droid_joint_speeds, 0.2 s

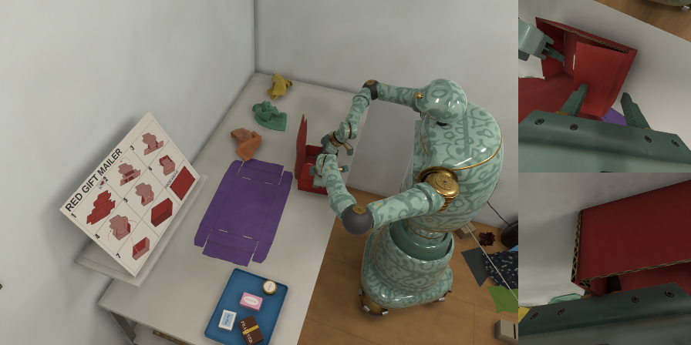R joints 85 34 -91 116 69 -98 113, 540 -109 22, 53 2 -85, -5 100 -1, 9. L joints 110 45 -104 114 106 -60 92, 512 98 95, 18 -44 -88, -8 88 -46, 62. Torso joints 216. Base. Camera 430 1175 1296, 20 -64 -74, -96 -29 0

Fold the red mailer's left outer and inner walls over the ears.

[0.01, 0.00, 0.00, 0.01, 0.01, -0.02, 0.01, 1.00, 0.24, -0.59, -0.37, -0.13, -0.24, -0.30, 0.66, 0.49, -0.003, 0.000, 0.000, 0.00]
